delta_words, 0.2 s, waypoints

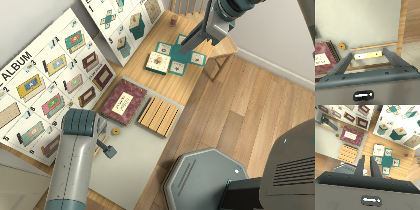R 147 466 420, -33 94 12, 26 -3 97, 20. L -136 709 161, -8 100 4, -46 0 -89, 123. Base. Camera 732, 12 90 42, 99 -13 0

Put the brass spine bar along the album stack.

R right 0 L right 0 close 18 B500500500
